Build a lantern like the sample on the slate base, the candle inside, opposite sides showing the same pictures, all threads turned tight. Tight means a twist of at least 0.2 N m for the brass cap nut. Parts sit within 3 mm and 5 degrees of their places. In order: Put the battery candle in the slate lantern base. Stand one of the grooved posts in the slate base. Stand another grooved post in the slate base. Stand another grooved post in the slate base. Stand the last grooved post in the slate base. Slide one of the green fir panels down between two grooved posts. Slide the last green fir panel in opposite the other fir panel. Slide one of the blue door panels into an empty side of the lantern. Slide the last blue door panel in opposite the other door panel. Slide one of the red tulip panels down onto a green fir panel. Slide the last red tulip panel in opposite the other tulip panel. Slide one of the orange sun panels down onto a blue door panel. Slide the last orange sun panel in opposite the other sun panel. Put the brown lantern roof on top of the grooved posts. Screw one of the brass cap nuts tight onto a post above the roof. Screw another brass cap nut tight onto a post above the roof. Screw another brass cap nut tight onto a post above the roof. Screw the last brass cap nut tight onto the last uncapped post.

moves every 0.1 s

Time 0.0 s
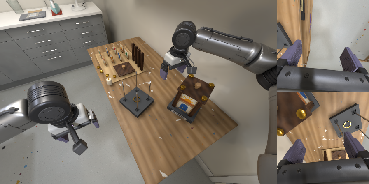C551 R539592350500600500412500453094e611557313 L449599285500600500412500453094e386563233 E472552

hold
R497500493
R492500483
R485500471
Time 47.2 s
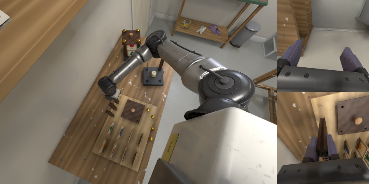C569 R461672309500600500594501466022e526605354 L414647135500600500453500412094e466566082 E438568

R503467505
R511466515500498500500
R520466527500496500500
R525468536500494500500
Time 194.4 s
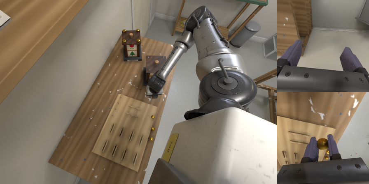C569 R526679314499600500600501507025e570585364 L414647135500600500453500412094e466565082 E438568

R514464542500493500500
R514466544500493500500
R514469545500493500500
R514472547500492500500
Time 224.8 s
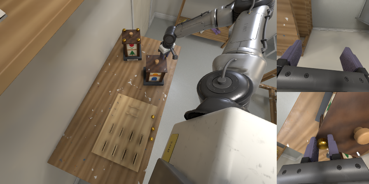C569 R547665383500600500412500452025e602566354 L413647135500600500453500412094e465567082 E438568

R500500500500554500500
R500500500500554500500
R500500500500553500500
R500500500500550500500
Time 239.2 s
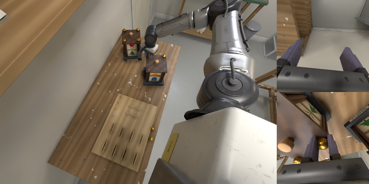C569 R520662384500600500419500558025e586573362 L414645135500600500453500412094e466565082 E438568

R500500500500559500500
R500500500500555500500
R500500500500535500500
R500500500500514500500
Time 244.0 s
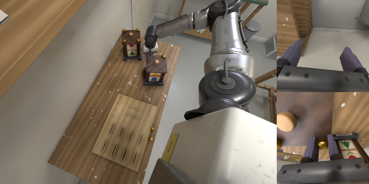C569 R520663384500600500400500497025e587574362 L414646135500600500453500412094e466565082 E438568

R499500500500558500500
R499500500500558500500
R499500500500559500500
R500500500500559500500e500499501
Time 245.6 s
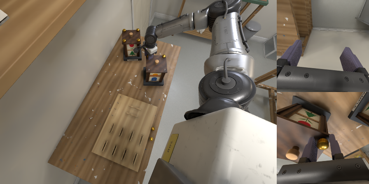C569 R520663384500600500437500578032e587574361 L414646135500600500453500412094e466565082 E438568

R500500500500447500500
R500500500500446500500
R500500500500446500500
R500500500500446500500
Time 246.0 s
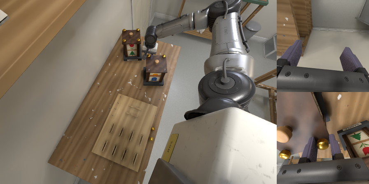C569 R520663384500600500401500512032e587574361 L414646135500600500453500412094e466565082 E438568

R500500500500446500500
R500500500500446499500
R500500500500447499500
R500500500500447500500
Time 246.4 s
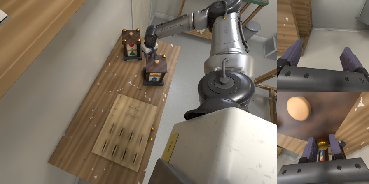C569 R520663384500600500420500440032e587575361 L414646135500600500453500412094e466565082 E438568

R500500500500446500500
R500500500500446500500
R500500500500446500500
R500500500500447500500
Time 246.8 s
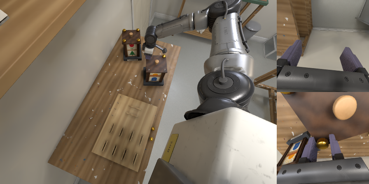C569 R520663384500600500484500401032e587575361 L414646135500600500453500412094e466565082 E438568

R500500500500447500500
R500500500500446500500
R500500500500446500500e499497502
R500500500500446500500
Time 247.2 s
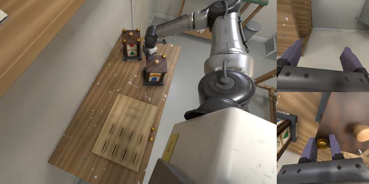C569 R520663383500600500549500413032e587575361 L414646135500600500453500412094e466565082 E438568

R499499501500446500500
R501500500500446500500
R500500500500447500500
R500500500500450500468
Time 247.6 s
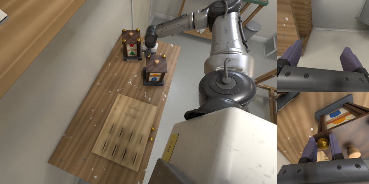C569 R520663384500600500598500480032e587574361 L414646135500600500453500412094e466565082 E438568

R500500500500466500500
R500500500500487500500
R500500500500518500500
R500500500500543500500
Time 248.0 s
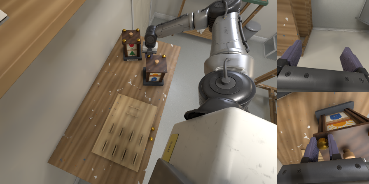C569 R520663384500600500600500491026e587574361 L414646135500600500453500412094e466565082 E438568

R499500500500556500500
R499500500500559500500
R499500500500559500500
R499500500500559500500
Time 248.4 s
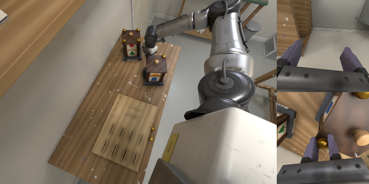C569 R520663384500600500554500416025e587575361 L414646135500600500453500412094e466565082 E438568

R499500500500559500500
R499500500500559500500
R499500500500559500500
R499500500500559500500
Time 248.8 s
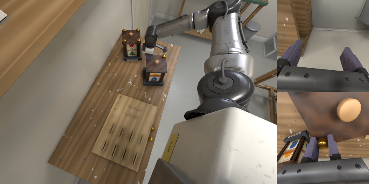C569 R520663384500600500483500401025e587575361 L414646135500600500453500412094e466565082 E438568

R499500500500559500500
R499500500500558500500e498498502
R499500500500559500500
R499500500500559500500
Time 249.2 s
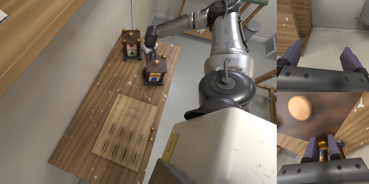C569 R520663384500600500415500447025e587574361 L414646135500600500453500412094e466565082 E438568

R499500500500559500500
R499500500500558500500
R499500500500559500500
R499500500500559500500
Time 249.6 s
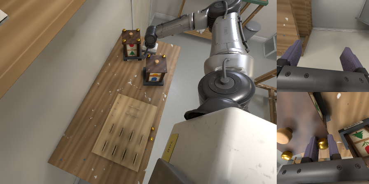C569 R520663384500600500407500537025e587575361 L414646135500600500453500412094e466565082 E438568

R499500500500559500500
R499500500500558500500
R499500500500558500500
R499500500500555500500
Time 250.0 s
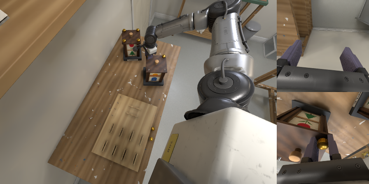C569 R520663384500600500456500590025e587575361 L414646135500600500453500412094e466565082 E438568

R499500500500536500500
hold
hold
R499500500500500500500
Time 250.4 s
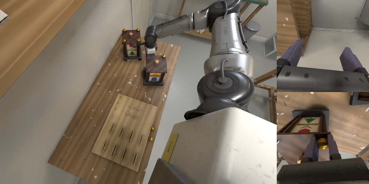C569 R520663384500600500486500599025e587575361 L414646135500600500453500412094e466565082 E438568

hold
R499500500500500500510
R499500500500501500507
R499500500500499500500
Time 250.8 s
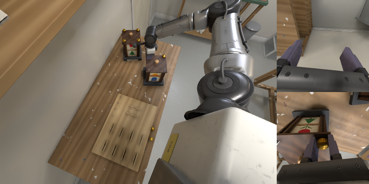C569 R520663384500600500487500599031e587575361 L414646135500600500453500412094e466565082 E438568

R500500500500479500500
R501500500500457500500
R501500500500444500500
R500500500500441500500
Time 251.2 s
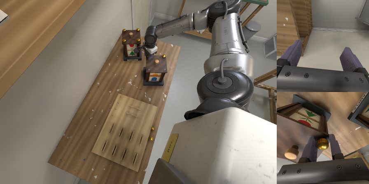C569 R520663384500600500442500581032e587575361 L414646135500600500453500412094e466565082 E438568

R500500500500441500500
R500500500500442500500e498498502
R500500500500442500500
R500499501500441500500
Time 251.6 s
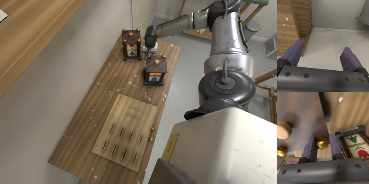C569 R520663384500600500401500511032e587574362 L414646135500600500453500412094e466565082 E438568

R501501500500441499500
R500501500500441500500
R499500500500442500500
R500499500500442500500
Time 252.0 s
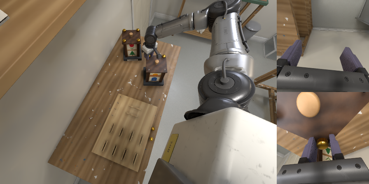C569 R520663384500600500433500426032e587575361 L414646135500600500453500412094e466565082 E438568

R500500500500442500500
R500500500500441500500
R500500500500441500500
R500500500500441500500
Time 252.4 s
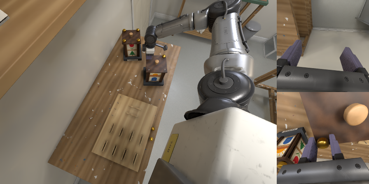C569 R520663384500600500500500400032e587575361 L414646135500600500453500412094e466565082 E438568

R501500500500442500500
R500500500500441500500
R500500500500441500500
R500500500500442500500
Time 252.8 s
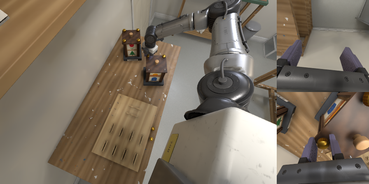C569 R520663384500600500581500441032e587575361 L414646135500600500453500412094e466565082 E438568

R500500500500442500500e498498502
R500500500500445500468
R499499501501463501500
R501501500500486500500
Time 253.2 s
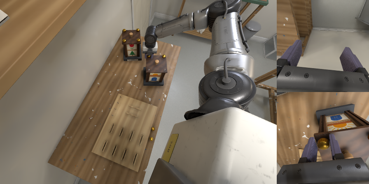C569 R520663384500600500600500500031e587574362 L414646135500600500453500412094e466565082 E438568

R501500500500518500500
R500500500500543500500
R499500500500556500500
R499500500500558500500
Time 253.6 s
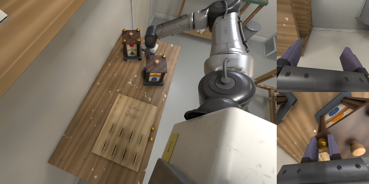C569 R520663384500600500583500444025e587575361 L414646135500600500453500412094e466565082 E438568

R499500500500559500500
R499500500500559500500
R499500500500558500500
R499500500500558500500
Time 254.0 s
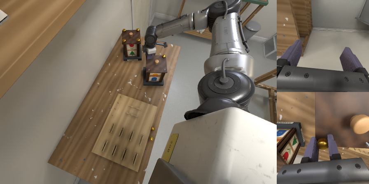C569 R520663384500600500514500401025e587575361 L414646135500600500453500412094e466565082 E438568

R499500500500559500500
R499500500500559500500
R499500500500559500500
R499500500500559500500
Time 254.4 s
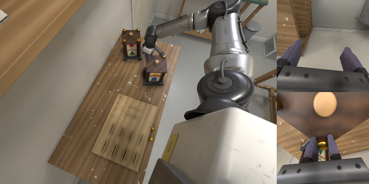C569 R520663384500600500436500424025e587575361 L414646135500600500453500412094e466565082 E438568

R499500500500559500500e498498502
R499500500500558500500
R499500500500558500500
R499500500500559500500
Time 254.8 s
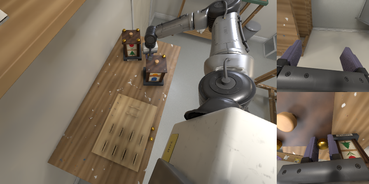C569 R520663384500600500400500496025e586574362 L414646135500600500453500412094e466565082 E438568

R499500500500559500500
R499500501500559500500
R499500500500559500500
R500500500500558500500
